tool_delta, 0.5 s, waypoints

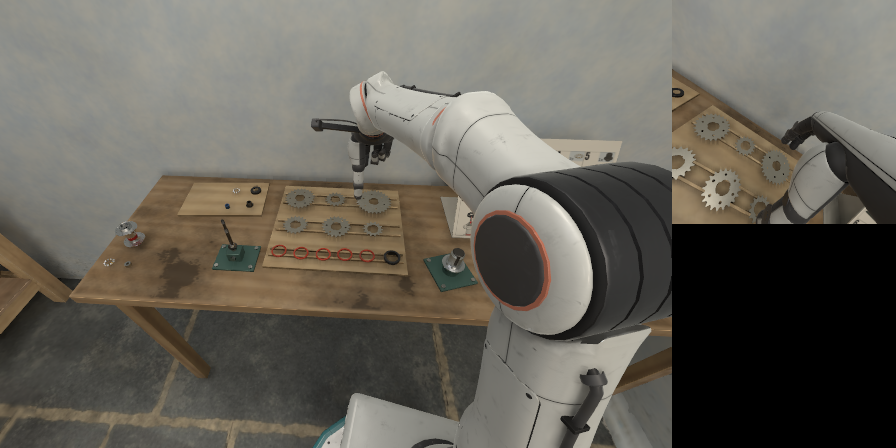R 66 488 648, 0 100 -1, 10 1 99, 122, tips 22 -5 177, 34 138 178, 9 138 178, -14 57 94, -30 55 85. Base. Camera 688, 0 73 69, 100 0 0

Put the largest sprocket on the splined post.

R446597566498500496499i500501500m500500500r500500500l501500501 B500500500
